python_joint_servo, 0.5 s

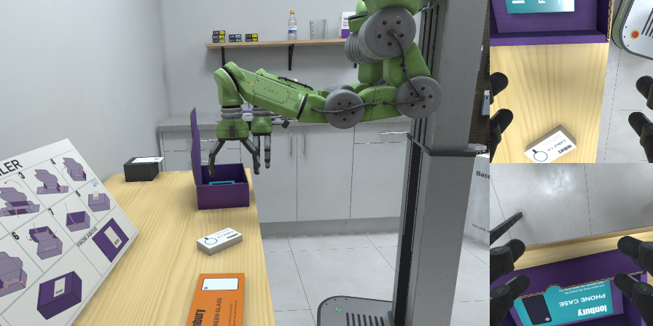R joints -35 -20 92 37 55 -136 -11, 419 62 122, -1 7 -100, -14 99 7, 79, tips 18 -47 147, 18 48 147, -18 48 147, -18 -48 146. L joints 3 -27 96 43 60 -147 71, 471 222 139, 0 0 -100, -97 -26 0, 110, tips 18 64 147, 18 -63 147, -18 -63 147, -18 63 147. Torso joints 719. Base. Camera 221 1106 404, 23 -94 -26, -97 -23 -4
right.servo_j([-0.619, -0.351, 1.609, 0.641, 0.954, -2.370, -0.185])
right.gripper.move(0.079)
right.move_thumb(0.018, -0.047, 0.147)
right.move_index(0.018, 0.048, 0.147)
right.move_middle(-0.018, 0.048, 0.147)
right.move_ring(-0.018, -0.048, 0.146)
left.servo_j([0.061, -0.478, 1.684, 0.755, 1.040, -2.568, 1.236])
left.gripper.move(0.110)
left.move_thumb(0.018, 0.064, 0.147)
left.move_index(0.018, -0.063, 0.147)
left.move_middle(-0.018, -0.063, 0.147)
left.move_ring(-0.018, 0.063, 0.147)
torso.move(0.719)
base.move(0.000, 0.000, 0.000)

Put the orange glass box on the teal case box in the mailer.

right.servo_j([-0.614, -0.364, 1.616, 0.650, 0.956, -2.371, -0.189])
right.gripper.move(0.080)
right.move_thumb(0.018, -0.048, 0.147)
right.move_index(0.018, 0.048, 0.146)
right.move_middle(-0.018, 0.047, 0.146)
left.servo_j([0.053, -0.483, 1.690, 0.756, 1.038, -2.569, 1.243])
left.gripper.move(0.111)
base.move(0.008, 0.078, 0.230)
